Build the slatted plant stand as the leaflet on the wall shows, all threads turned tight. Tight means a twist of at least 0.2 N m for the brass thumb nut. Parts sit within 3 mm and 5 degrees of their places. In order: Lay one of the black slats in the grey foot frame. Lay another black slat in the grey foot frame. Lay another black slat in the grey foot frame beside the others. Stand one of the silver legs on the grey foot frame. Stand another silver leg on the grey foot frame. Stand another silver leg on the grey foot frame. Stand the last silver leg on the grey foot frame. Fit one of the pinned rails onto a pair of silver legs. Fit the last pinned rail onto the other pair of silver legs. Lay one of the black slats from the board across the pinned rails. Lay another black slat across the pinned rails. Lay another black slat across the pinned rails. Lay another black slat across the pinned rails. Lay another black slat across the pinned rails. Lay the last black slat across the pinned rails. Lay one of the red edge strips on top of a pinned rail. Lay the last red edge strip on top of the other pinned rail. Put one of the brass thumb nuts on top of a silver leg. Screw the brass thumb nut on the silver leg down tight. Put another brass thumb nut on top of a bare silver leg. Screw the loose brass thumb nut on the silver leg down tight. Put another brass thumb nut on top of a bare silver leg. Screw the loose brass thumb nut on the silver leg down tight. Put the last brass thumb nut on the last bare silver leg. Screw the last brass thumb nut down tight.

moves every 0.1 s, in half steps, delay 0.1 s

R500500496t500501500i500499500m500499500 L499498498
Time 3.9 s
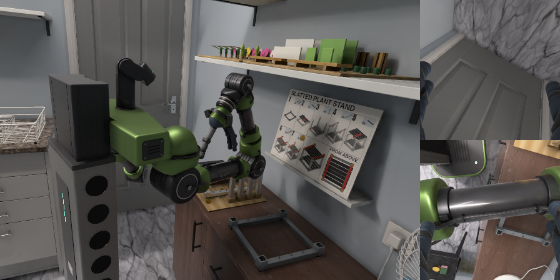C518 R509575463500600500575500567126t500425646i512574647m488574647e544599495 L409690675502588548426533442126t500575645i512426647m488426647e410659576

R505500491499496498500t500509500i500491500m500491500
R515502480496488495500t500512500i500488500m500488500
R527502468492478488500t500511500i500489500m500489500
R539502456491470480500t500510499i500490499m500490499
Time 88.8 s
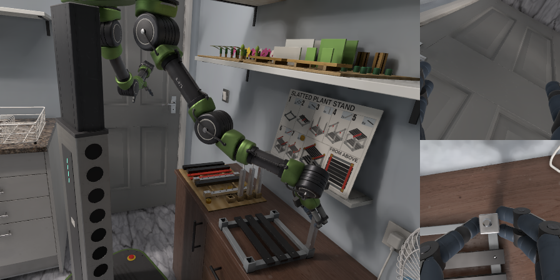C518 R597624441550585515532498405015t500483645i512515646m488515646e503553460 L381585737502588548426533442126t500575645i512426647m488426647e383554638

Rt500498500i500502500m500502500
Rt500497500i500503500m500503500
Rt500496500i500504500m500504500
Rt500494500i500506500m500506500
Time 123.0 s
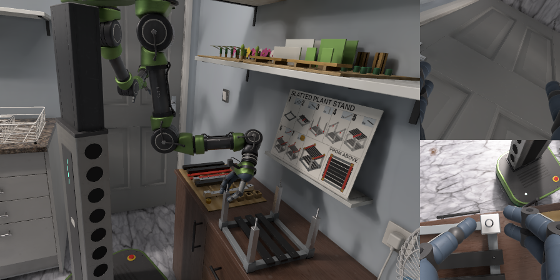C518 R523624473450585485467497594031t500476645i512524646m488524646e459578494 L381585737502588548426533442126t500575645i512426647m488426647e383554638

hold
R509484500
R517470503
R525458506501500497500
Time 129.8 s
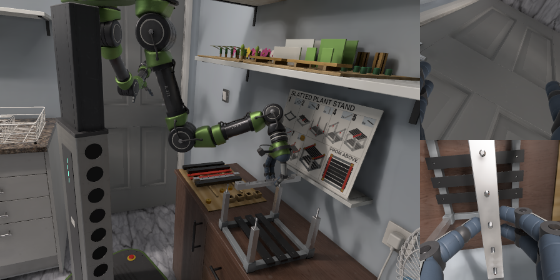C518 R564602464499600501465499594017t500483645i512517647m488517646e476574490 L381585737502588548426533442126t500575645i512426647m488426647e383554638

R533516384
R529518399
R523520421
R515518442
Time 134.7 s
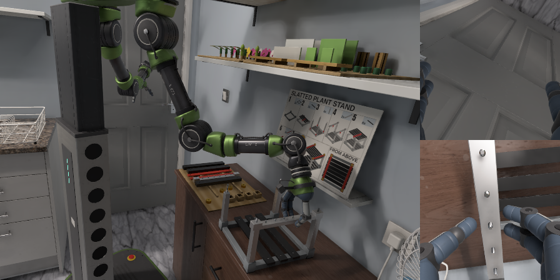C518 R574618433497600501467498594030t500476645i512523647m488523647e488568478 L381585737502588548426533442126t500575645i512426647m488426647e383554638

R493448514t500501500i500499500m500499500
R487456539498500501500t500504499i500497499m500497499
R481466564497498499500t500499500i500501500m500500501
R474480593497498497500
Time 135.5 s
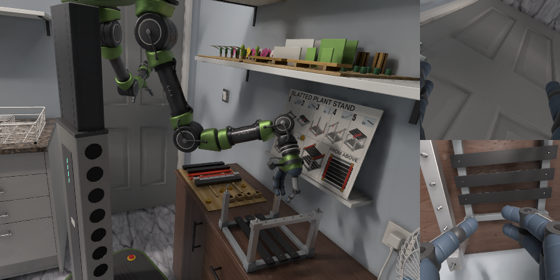C518 R569607454499600499466501594027t500477645i512522646m488522647e481572487 L381585737502588548426533442126t500575645i512426647m488426647e383554638

R455528624497498499500
R455532624
R457534623499498498500
R456536621499500498500
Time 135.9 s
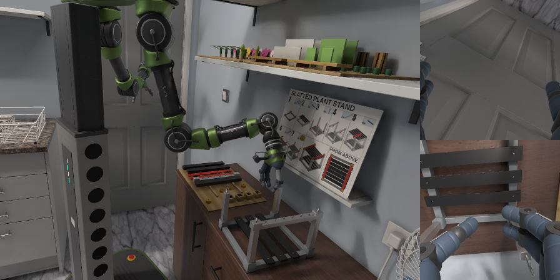C518 R561612475501600497464503593027t500478646i512522646m488522647e470576493 L381585737502588548426533442126t500575645i512426647m488426647e383554638

R454536622499498498500
R454536622499498498500
R457536623500498496500
R456536621
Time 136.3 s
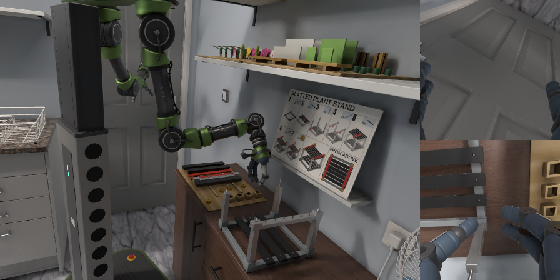C518 R554618497502600496464505593027t500478646i512522646m488522647e463577497 L381585737502588548426533442126t500575645i512426647m488426647e383554638

R456536621501498497500
R456538621501498497500
R454538620
R453538618501500497500
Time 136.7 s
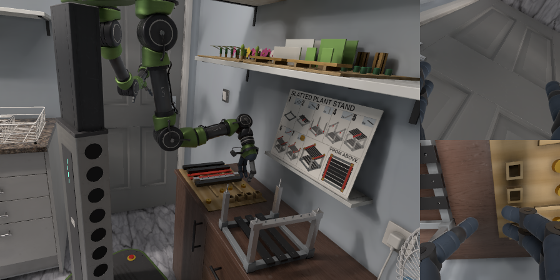C518 R547625518505600495463506593027t500478646i512522646m488522647e460577499 L381585737502588548426533442126t500575645i512426647m488426647e383554638

R450538617
R448540616500498500500
R442540614
R440542613498498501500
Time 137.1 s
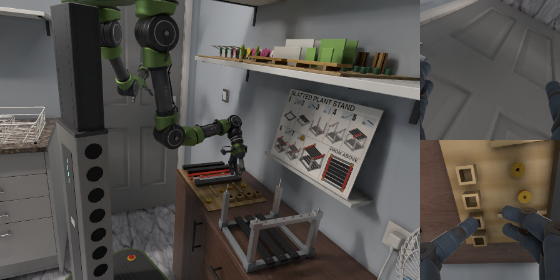C518 R538631539506600494463507593027t500478646i512522646m488522647e461577504 L381585737502588548426533442126t500575645i512426647m488426647e383554638

R438542610499498503500
R434544607497498503500
R435542602
R441538588497500503500
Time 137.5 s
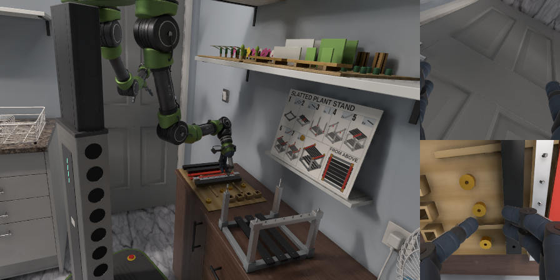C518 R527640561505600492462509592027t500478646i512522646m488522647e465574515 L381585737502588548426533442126t500575645i512426647m488426647e383554638

R451534571
R470526545
R485520520
R495512504
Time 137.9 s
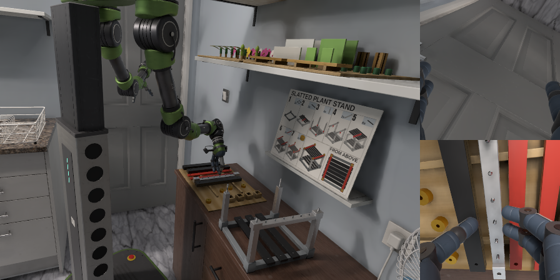C518 R519646573504599491462510592027t500478646i512522646m488522647e466572522 L381585737502588548426533442126t500575645i512426647m488426647e383554638

hold
hold
hold
hold
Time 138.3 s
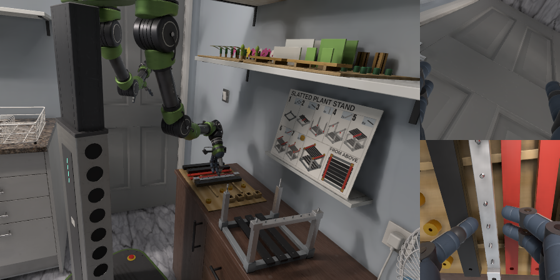C518 R519647573504600491462510592027t500478646i512522646m488522647e466572522 L381585737502588548426533442126t500575645i512426647m488426647e383554638

hold
hold
R500498496
R502498495
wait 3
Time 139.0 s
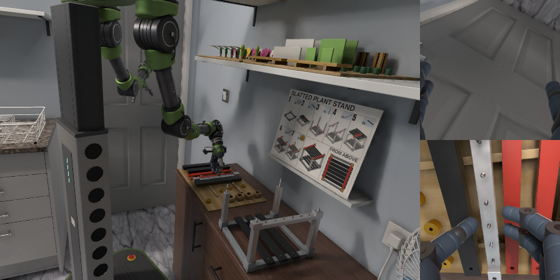C518 R519647573504600491461510592027t500478646i512522646m488522647e466572522 L381585737502588548426533442126t500575645i512426647m488426647e383554638

R499512498t500498500i500501501m500501500
R497522499
R497528499i500501500
R497524499
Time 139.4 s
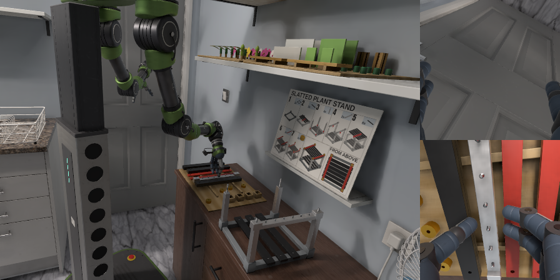C518 R519649573504600491461510592029t500476646i512523647m488522647e467572523 L381585737502588548426533442126t500575645i512426647m488426647e383554638

R499516498
R500508496
R502502490
R503500483
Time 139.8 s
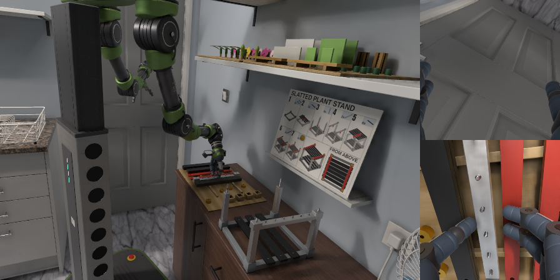C518 R519652573504600491461509592030t500476646i512523647m488522647e467571524 L381585737502588548426533442126t500575645i512426647m488426647e383554638

R504500485m500501499
hold
R501500497506500504500
R499500503514500507500
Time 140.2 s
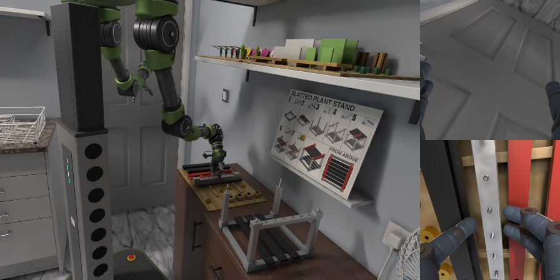C518 R519652572504600491461509592030t500476646i512523647m488523646e467572522 L381585737502588548426533442126t500575645i512426647m488426647e383554638

R499500503519500509500
R498502501521498508500
R498502496516500506500
R500500496
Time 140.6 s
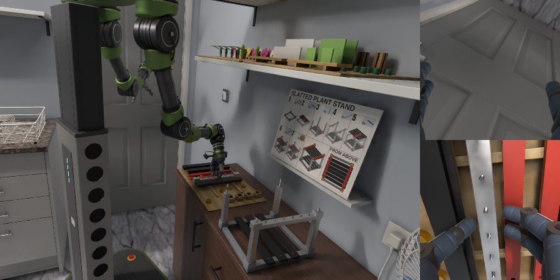C518 R519652573499600503461497592030t500476646i512523647m488523646e466573518 L381585737502588548426533442126t500575645i512426647m488426647e383554638

R502500490
R504500485
R507500481
R507500481
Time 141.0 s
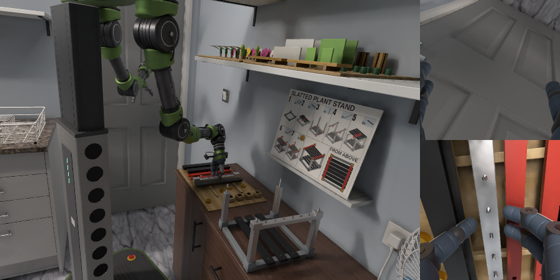C518 R519652571498600504461496592029t500477645i512523647m488523646e465574516 L381585737502588548426533442126t500575645i512426647m488426647e383554638

R505500487
Rt500501500m500498500
R499500498497500497500t500503499i500497499
R498500501492500497500t500508497i500493498m500495499
